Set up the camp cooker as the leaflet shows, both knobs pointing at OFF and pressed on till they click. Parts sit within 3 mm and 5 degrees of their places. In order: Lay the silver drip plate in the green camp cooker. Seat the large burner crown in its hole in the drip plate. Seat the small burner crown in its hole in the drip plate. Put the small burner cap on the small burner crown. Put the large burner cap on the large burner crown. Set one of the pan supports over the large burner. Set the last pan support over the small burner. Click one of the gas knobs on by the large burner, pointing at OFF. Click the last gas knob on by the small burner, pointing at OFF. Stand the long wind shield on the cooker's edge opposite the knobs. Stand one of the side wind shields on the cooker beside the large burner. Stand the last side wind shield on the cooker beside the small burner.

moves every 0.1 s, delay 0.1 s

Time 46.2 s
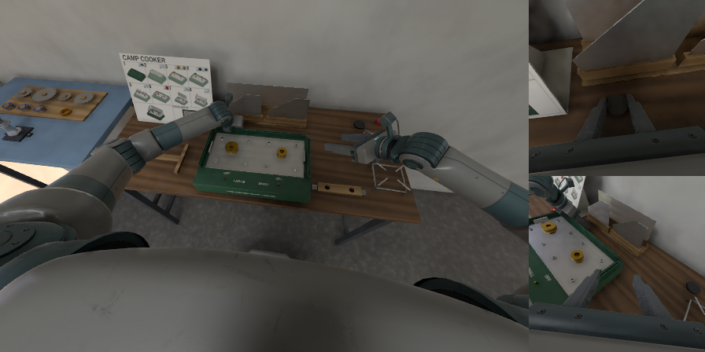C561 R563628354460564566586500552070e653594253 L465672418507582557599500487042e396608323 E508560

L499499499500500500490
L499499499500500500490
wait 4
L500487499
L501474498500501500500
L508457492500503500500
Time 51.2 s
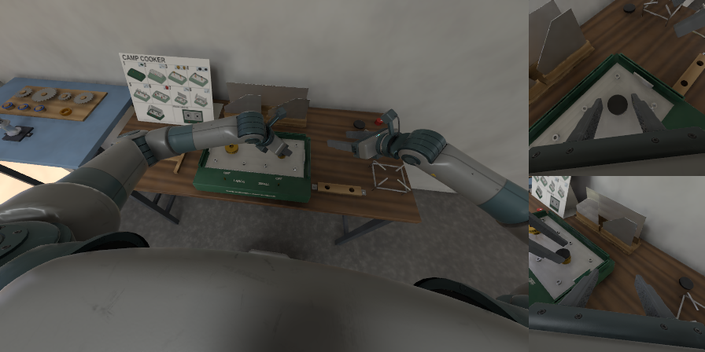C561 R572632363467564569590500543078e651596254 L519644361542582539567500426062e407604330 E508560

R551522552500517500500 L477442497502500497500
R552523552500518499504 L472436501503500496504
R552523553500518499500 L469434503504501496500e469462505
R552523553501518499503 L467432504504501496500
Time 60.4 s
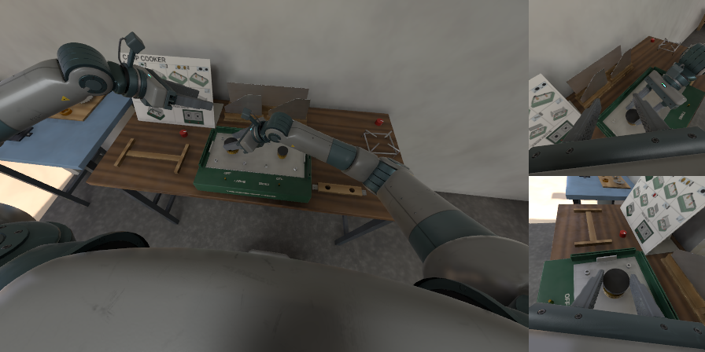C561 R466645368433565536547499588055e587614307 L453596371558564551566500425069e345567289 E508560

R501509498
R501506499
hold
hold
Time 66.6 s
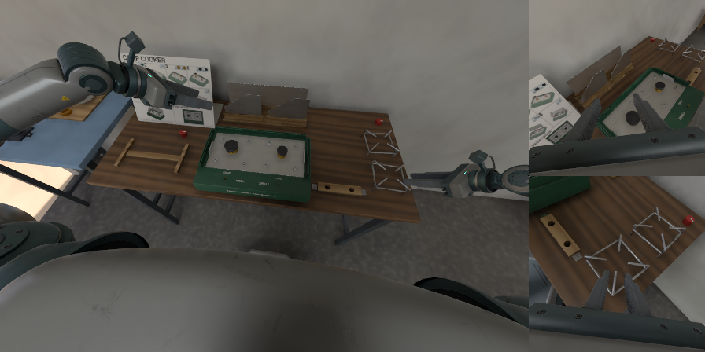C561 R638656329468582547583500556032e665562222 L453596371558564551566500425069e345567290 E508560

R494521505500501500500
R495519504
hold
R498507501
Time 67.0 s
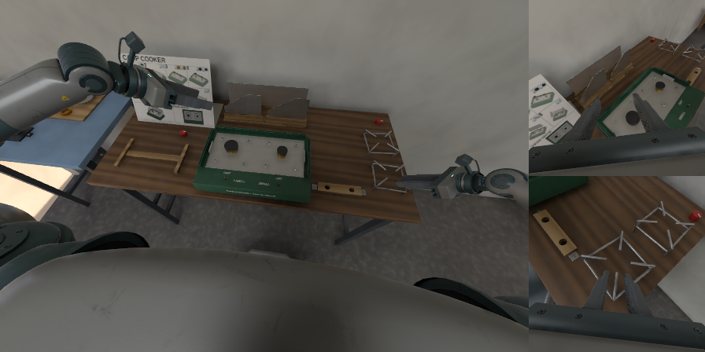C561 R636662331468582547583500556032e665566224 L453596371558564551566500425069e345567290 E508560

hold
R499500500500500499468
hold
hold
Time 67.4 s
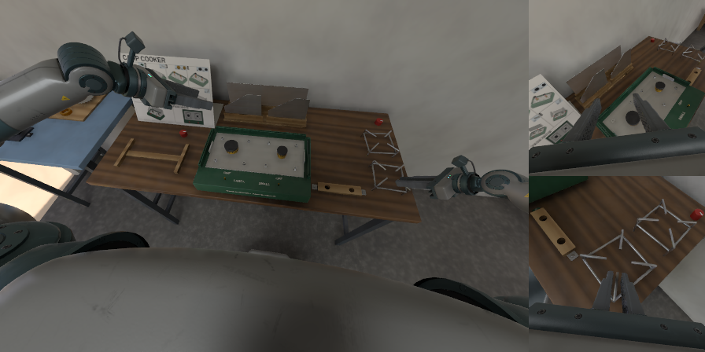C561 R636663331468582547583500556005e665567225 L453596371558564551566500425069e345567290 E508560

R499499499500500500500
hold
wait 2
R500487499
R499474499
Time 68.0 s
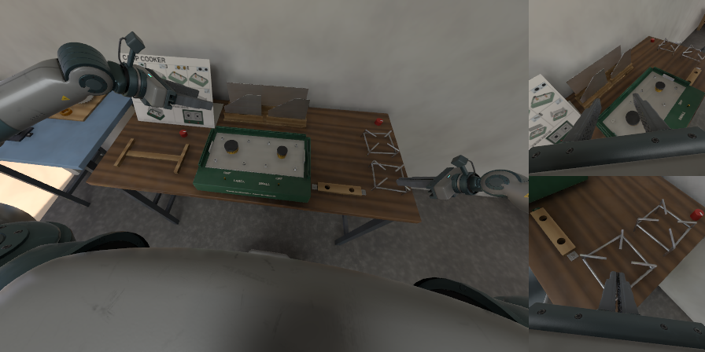C561 R636663331468582548583500556005e665567225 L453596371558564551566500425069e345567290 E508560

R496459500
R489452501
R471455504
R452463507
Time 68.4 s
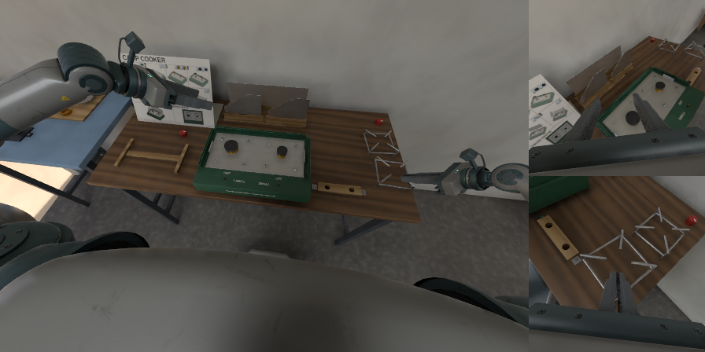C561 R635652331469582547583500556005e665561222 L453596371558564551566500425069e345567290 E508560

R437472509501499501500e499507515
R429477511
R426479512501499501500
R426480511
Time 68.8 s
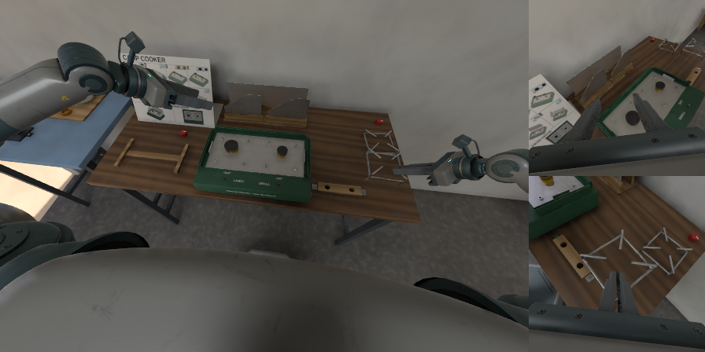C561 R616643335468582547583500556005e665564227 L453595371558564551566500425069e345567290 E508560

R425480511501499501500
R426480511501499501500
R425481511
R425482511501499501500e481533555
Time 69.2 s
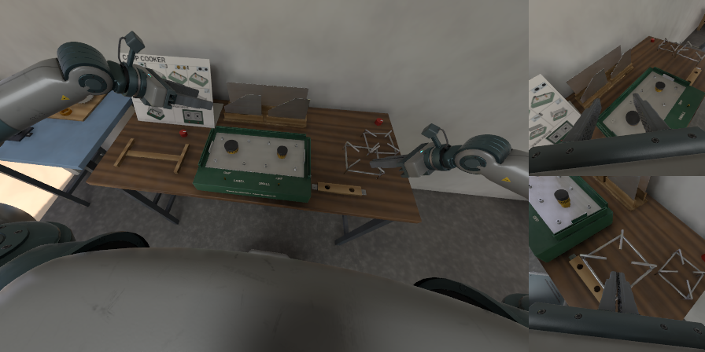C561 R593638339468582547582500557005e663573240 L453595371558564551566500425069e345567290 E508560

R425485511
R424487511501498501500
R424489511
R424491511
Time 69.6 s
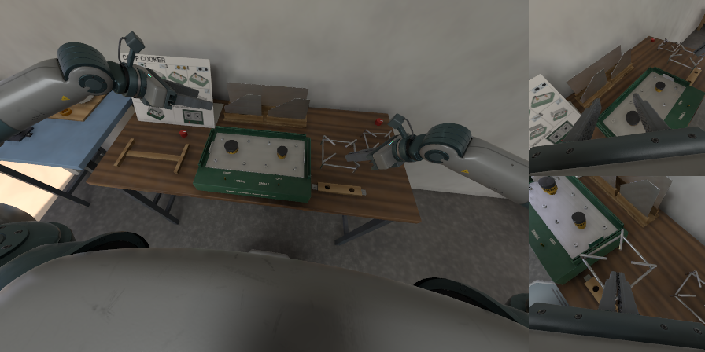C561 R570634343467582547582500558005e655585258 L453596371558564551566500425069e345567290 E508560

R424493511e452532569
R424494511
R424495511
R424495511501499501500
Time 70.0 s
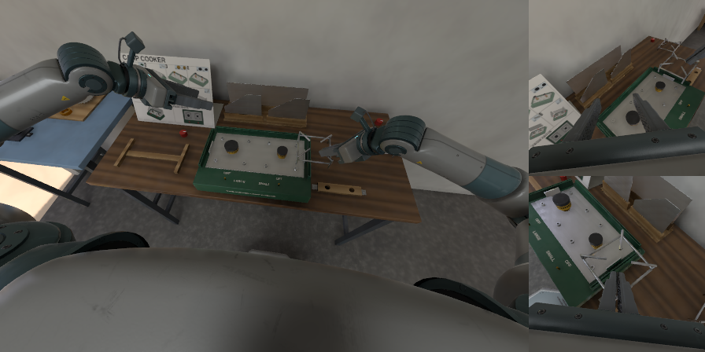C561 R544632347467582546581500558005e641595279 L453596371558564551566500425069e345567289 E508560

R424496511
R424496511501499500500
R424497510e430513552
R424496510
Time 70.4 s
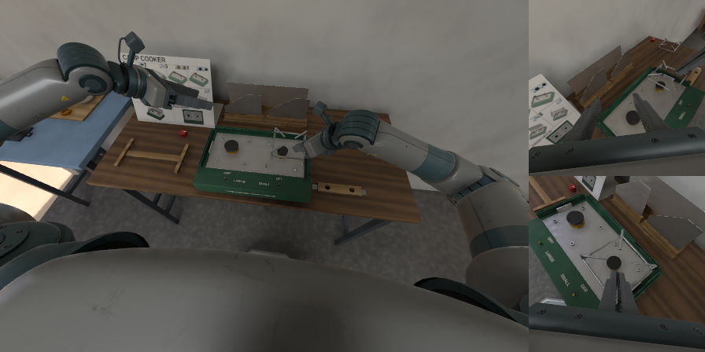C561 R523632351466582546581500559005e620602297 L453596371558564551566500425069e345567289 E508560

R424496510501499501500
R425496510
R425496510500498501500
R425496511
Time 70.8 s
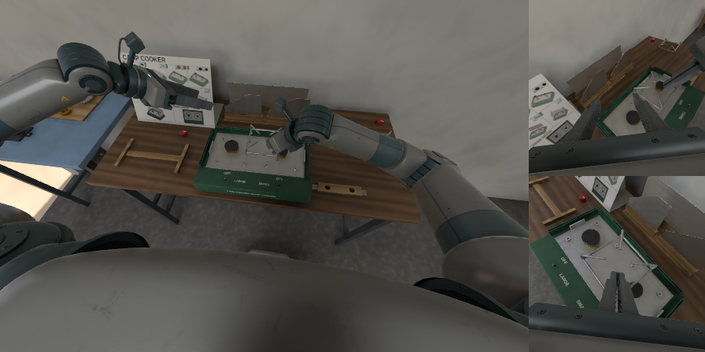C561 R500632355466582546580500559005e599604310 L453596371558564551566500425069e345567289 E508560

R427500510
R432505509
R451514506
R472521503
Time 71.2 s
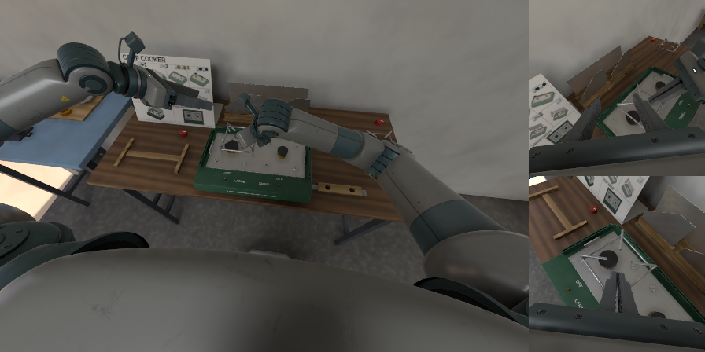C561 R478632359466582545580500560005e578605316 L453596371558564551566500425069e346567289 E508560

R489519500
R498512499
hold
hold
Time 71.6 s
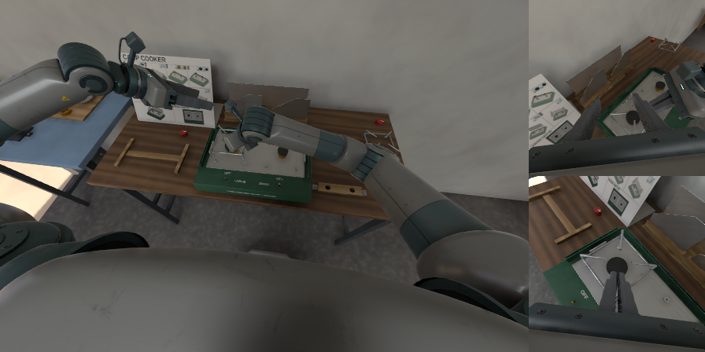C561 R473638359465582545580500561005e576607315 L454596371558564551566500425069e345567289 E508560

hold
hold
hold
hold
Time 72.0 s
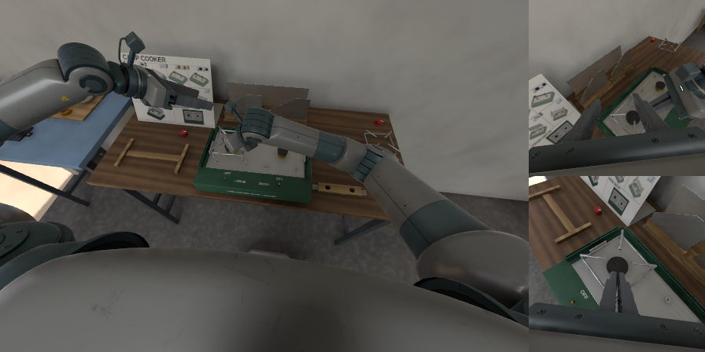C561 R473638359465582545580500561005e576607315 L454596371558564551566500425069e346567289 E508560

R503498499
hold
R503498498
hold
hold
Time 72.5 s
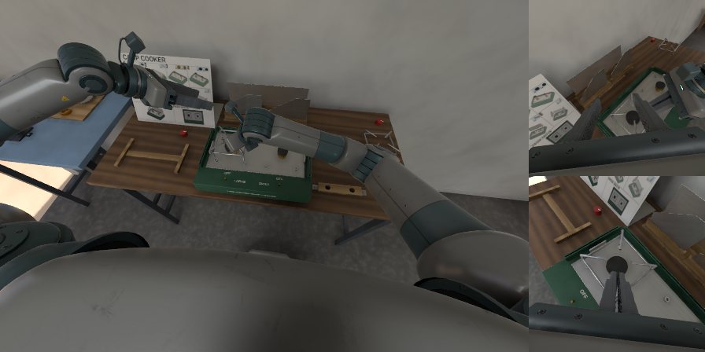C561 R473638359465582545580500561005e577608314 L454596371558564551566500425069e346567289 E508560

hold
R500505499501500500500
R500512499
R500515499
R500514499
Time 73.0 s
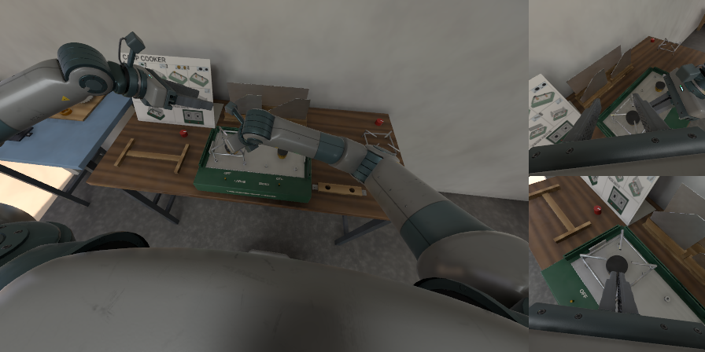C561 R473640359465582546580500561005e577609314 L454596371558564551566500425069e346567289 E508560

R501512499
R501510499
R501506499
hold
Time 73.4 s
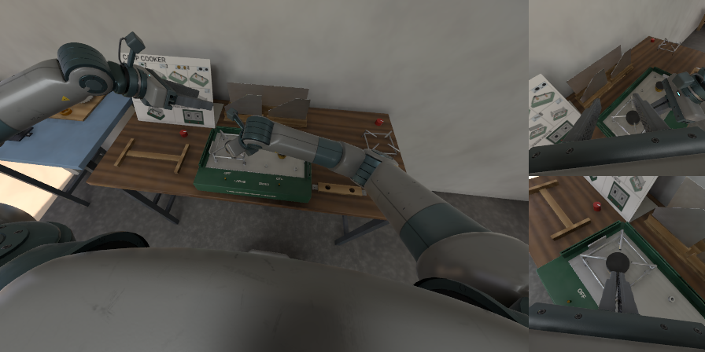C561 R473645359465582546580500561005e577611312 L453596371558564551566500425069e346567289 E508560

hold
hold
hold
R501500499500500500518
hold
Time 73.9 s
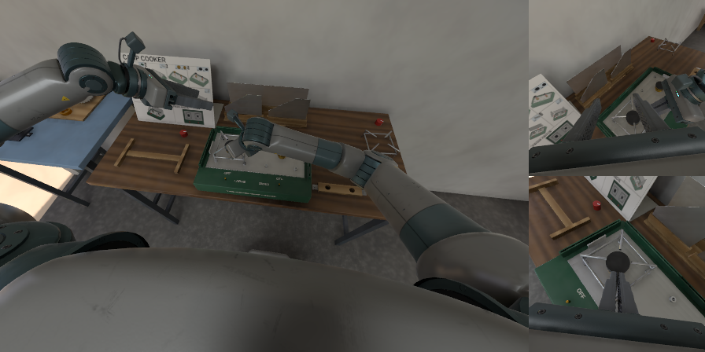C561 R473645360465582546580500561022e577611312 L453596371558564551566500425069e346567289 E508560

hold
hold
R501497498
R503488496
R505476493e502487509
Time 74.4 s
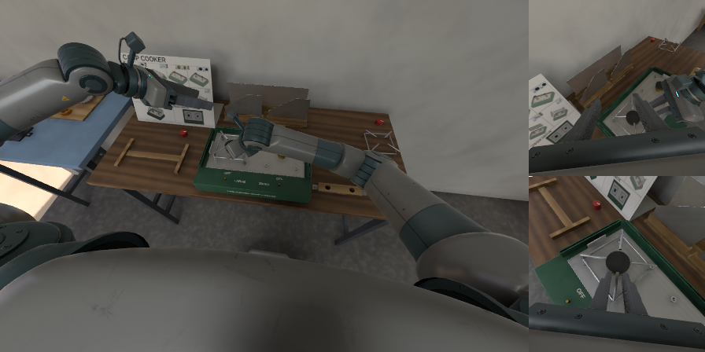C561 R473645359466582546580500561023e577611312 L453596371558564551566500425069e346567289 E508560

R506460492
R508448492
R513440494501500500500
R523440498501500501503
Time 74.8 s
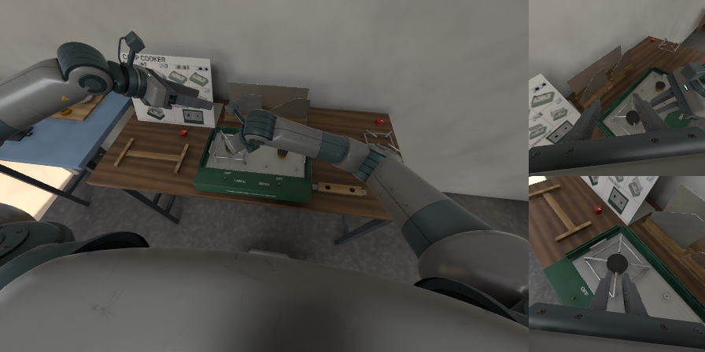C561 R475633357465582546580500561023e578604317 L453595371558564551566500425069e345567289 E508560

R540452501502499501500
R556466504502499501500
R567480505502499501500
R572489506502499502500
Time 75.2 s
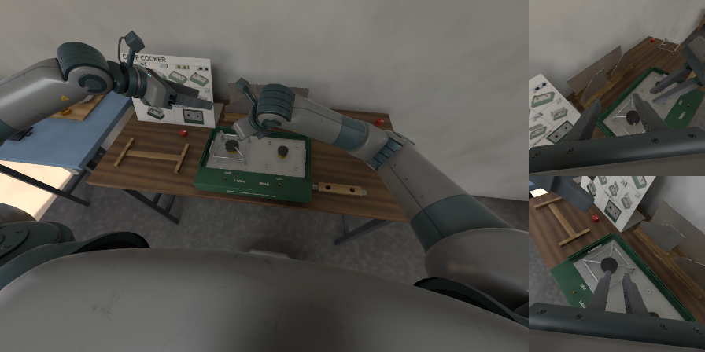C561 R487619358464581547579499561026e591597316 L454595371558564551566500425069e346567289 E508560

R574494505502499502500
R574497505502499502500
R574498505503499502500
R574498506503499502503
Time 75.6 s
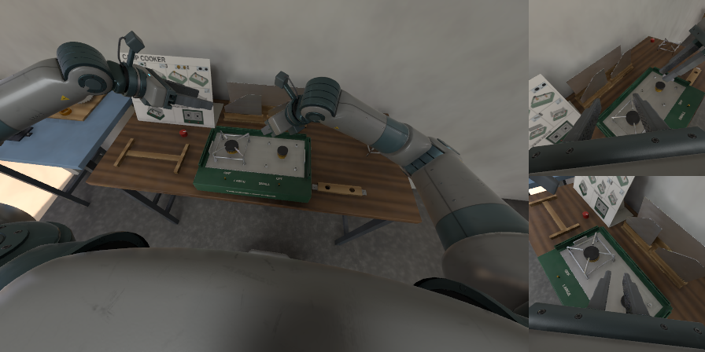C561 R512617360462578549578500562026e613597306 L453595371558564551566500425069e345567289 E508560

R575499506
R575498506502500502500e562486451
R575498506502500502500e559483449
R575498506503499502500
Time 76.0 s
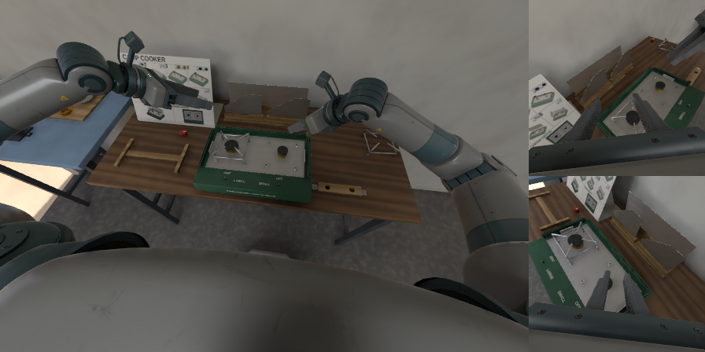C561 R532617362460577550578500562029e633593291 L453595371558564551566500425069e345567289 E508560

R575498506
R575498506503499501500
R575498506502500502500
R574498505502500502500
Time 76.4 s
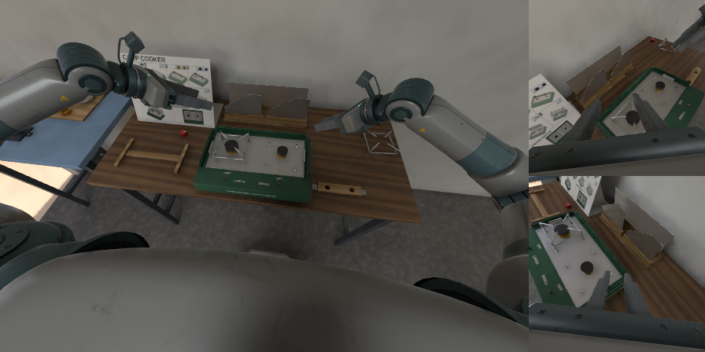C561 R555617364458575552577500563029e647588274 L453596371558564551566500425069e345567289 E508560

R575498506503500502500
R575498506503499502500
R575498506503499502500
R575498506
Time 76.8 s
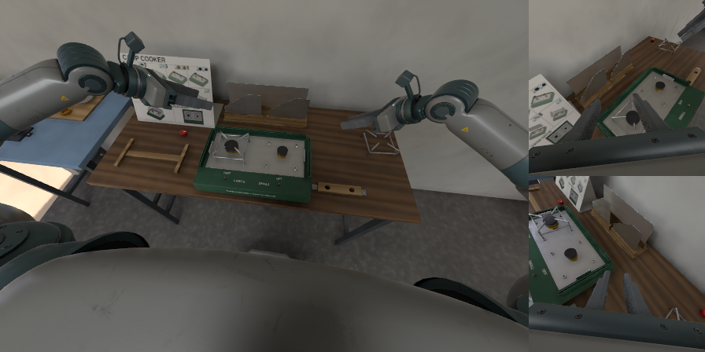C561 R578617366456572553577500564029e656582259 L453596371558564551566500425069e345567289 E508560

R574498506502500502500
R574497506503500502500
R574498506e510486477
R574497506503499501503
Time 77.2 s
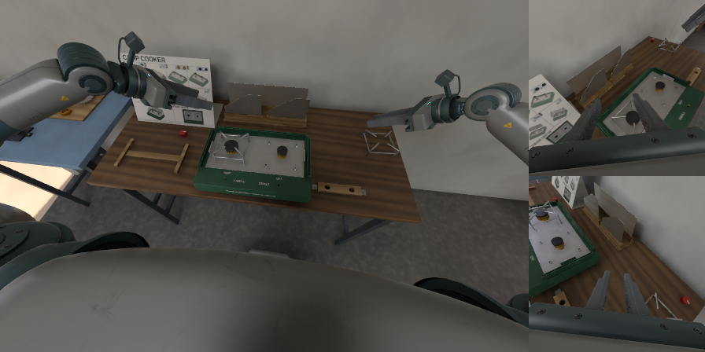C561 R601616368454570554577500564029e660577250 L453596371558564551566500425069e345567290 E508560

R574498506503499501500
R574499506503499502500
R573502505
R572507505502500502500
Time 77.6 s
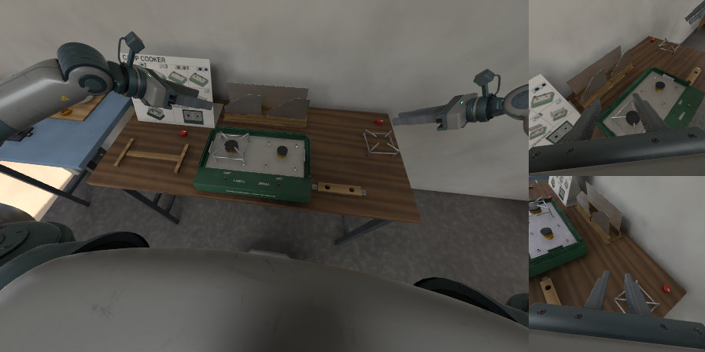C561 R627616370452567556576500565032e661575247 L453596371558564551566500425069e345567290 E508560

R566520505502500502500
R557533505503500501500
R540550503502500501500
R524561502502500500500
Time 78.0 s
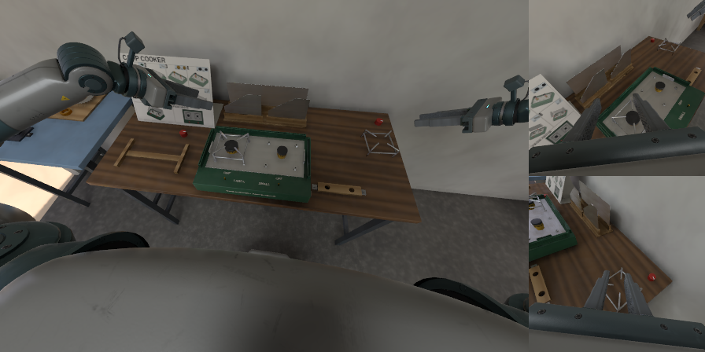C561 R644623371450565557575500566032e659580250 L453595371558564551566500425069e345567290 E508560

R510568501
R502568502501500500500
R497559504
R494546506
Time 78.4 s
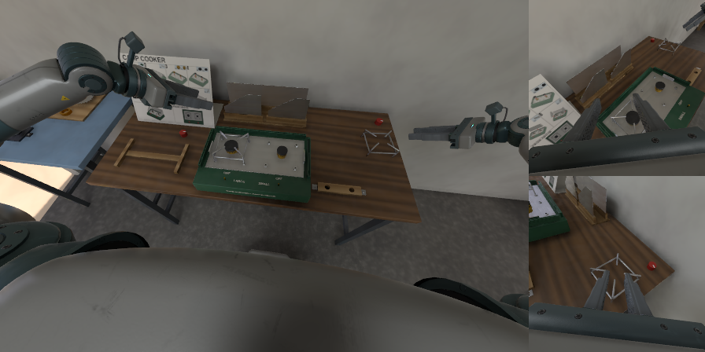C561 R648645372449564558575500566032e654589254 L453595371558564551566500425069e345567290 E508560

R494529505
hold
hold
hold
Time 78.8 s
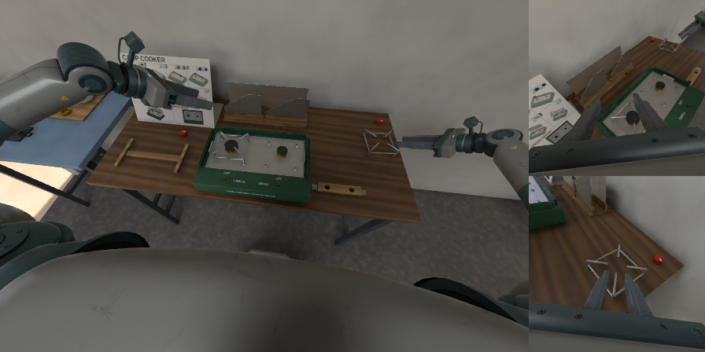C561 R647653374450564558575500566032e652593256 L453596371558564551566500425069e345567289 E508560

hold
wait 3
R499498499
R498498499
hold
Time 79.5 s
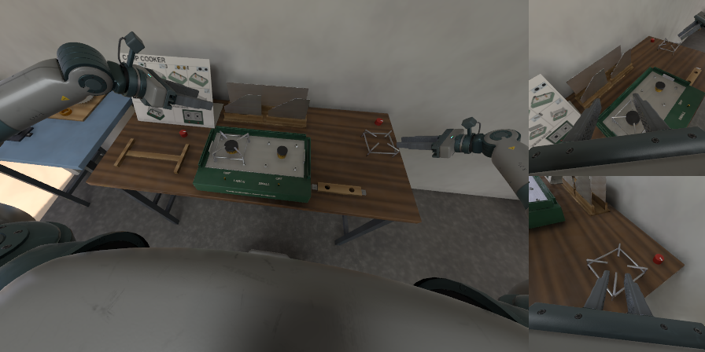C561 R647653374450564558575500566032e652593256 L453596371558564551566500425069e345567289 E508560

hold
hold
R497506502
R495512505
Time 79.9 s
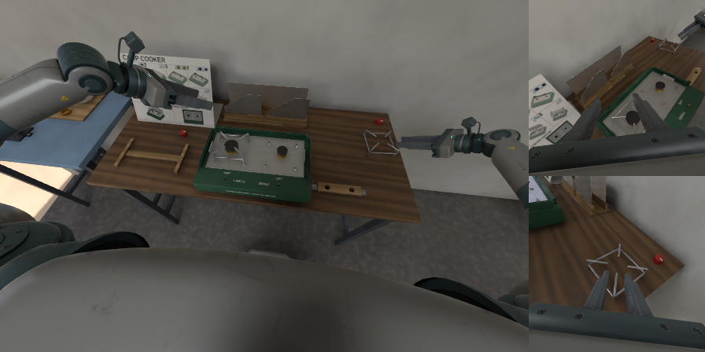C561 R646653374450564558575500566032e652593256 L453596371558564551566500425069e345567290 E508560

R493519507
R492521508
R492520507
R493517506
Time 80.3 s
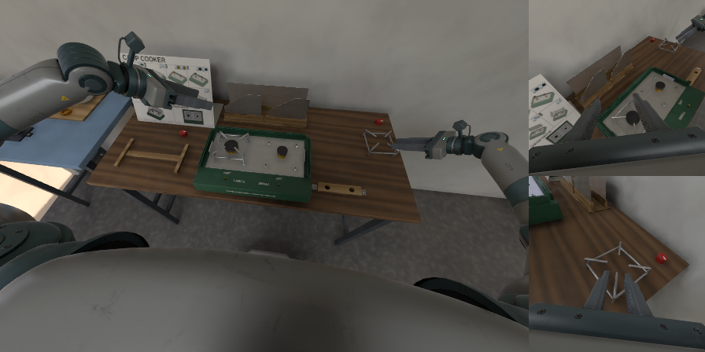C561 R644660376450564558575500566032e649597259 L453596371558564551566500425069e345567289 E508560

R495512504
hold
hold
R499499499500500500468
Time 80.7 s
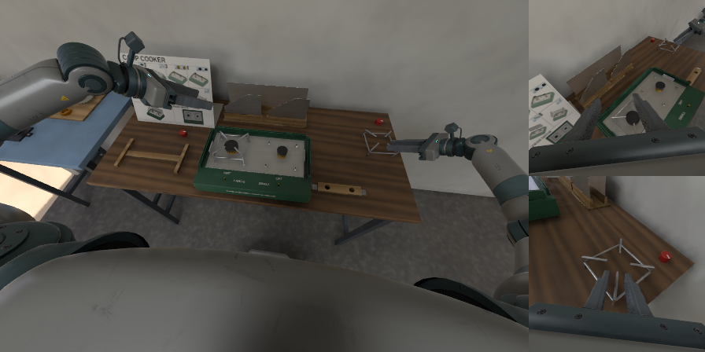C561 R643663378450564558575500566029e648599261 L453595371558564551566500425069e345567289 E508560

R500499499
hold
hold
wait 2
R500487499
